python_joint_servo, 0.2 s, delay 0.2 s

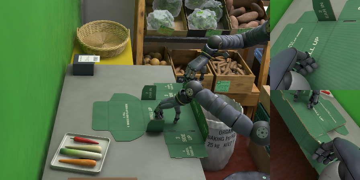R joints 5 55 -16 130 50 -65 13, 429 -230 59, 3 5 -100, 87 49 5, 48, tips 15 16 125, 21 78 126, 4 79 125, -12 82 122, -27 80 110. L joints 44 15 -46 84 35 -70 9, 603 21 18, -1 1 -100, -81 58 2, 52, tips 15 -13 124, 21 -81 125, 4 -80 125, -12 -81 122, -28 -83 109. Torso joints 717. Base. Camera 895 1300 954, -9 -85 -52, -100 7 5
right.servo_j([0.083, 0.968, -0.271, 2.269, 0.878, -1.143, 0.234])
right.gripper.move(0.048)
right.move_thumb(0.015, 0.016, 0.125)
right.move_index(0.021, 0.078, 0.126)
right.move_middle(0.004, 0.079, 0.125)
right.move_ring(-0.012, 0.082, 0.122)
right.move_little(-0.027, 0.080, 0.110)
left.servo_j([0.769, 0.254, -0.811, 1.459, 0.619, -1.220, 0.153])
left.gripper.move(0.052)
left.move_thumb(0.015, -0.013, 0.124)
left.move_index(0.021, -0.081, 0.125)
left.move_middle(0.004, -0.080, 0.125)
left.move_ring(-0.012, -0.081, 0.122)
left.move_little(-0.028, -0.083, 0.109)
torso.move(0.717)
base.move(0.000, 0.000, 0.000)

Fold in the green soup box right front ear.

right.servo_j([0.255, 0.742, -0.425, 2.266, 0.574, -1.338, 0.431])
right.gripper.move(0.027)
right.move_thumb(0.015, 0.024, 0.124)
right.move_index(0.021, 0.067, 0.125)
right.move_middle(0.004, 0.066, 0.125)
right.move_ring(-0.012, 0.068, 0.122)
right.move_little(-0.028, 0.073, 0.109)
left.servo_j([0.768, 0.249, -0.821, 1.433, 0.626, -1.229, 0.142])
left.gripper.move(0.050)
left.move_index(0.022, -0.073, 0.125)
left.move_middle(0.004, -0.084, 0.126)
left.move_little(-0.027, -0.083, 0.109)
